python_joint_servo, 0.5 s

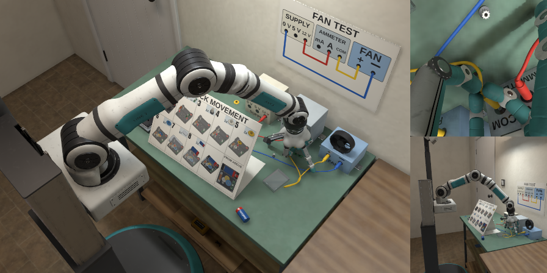R joints 27 59 77 8 36 -36, 667 -285 831, 17 1 -99, 98 5 17, 5, tips 0 -8 131, 93 -30 143, 9 8 132, -9 7 132, -102 -33 139. Torso joints 727. Base. Camera -138 -749 2051, 40 48 -78, 71 -70 -6
arm.servo_j([0.470, 1.027, 1.344, 0.143, 0.624, -0.630])
arm.gripper.move(0.005)
arm.move_thumb(0.000, -0.008, 0.131)
arm.move_index(0.093, -0.030, 0.143)
arm.move_middle(0.009, 0.008, 0.132)
arm.move_ring(-0.009, 0.007, 0.132)
arm.move_little(-0.102, -0.033, 0.139)
torso.move(0.727)
base.move(0.000, 0.000, 0.000)

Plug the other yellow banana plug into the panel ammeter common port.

arm.servo_j([0.485, 1.001, 1.417, 0.309, 0.489, -0.793])
arm.gripper.move(0.001)
arm.move_thumb(0.000, -0.008, 0.130)
arm.move_middle(0.005, 0.007, 0.131)
arm.move_ring(-0.005, 0.007, 0.131)
